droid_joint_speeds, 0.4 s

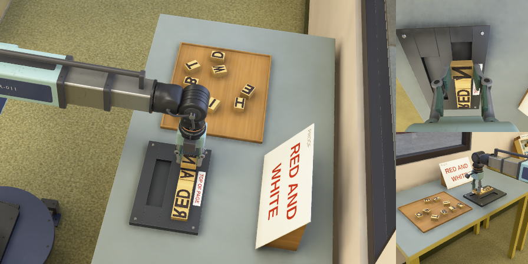R joints -1 88 88 79 0 -88 -90, 675 11 61, -1 0 -100, 100 1 -1, 41. Torso joints 640. Camera 770 -988 1439, -5 62 -78, 99 15 6

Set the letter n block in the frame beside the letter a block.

[0.00, -0.05, 0.002, 0.002, 0.00, 0.05, 0.00, 0.73, 0.000]
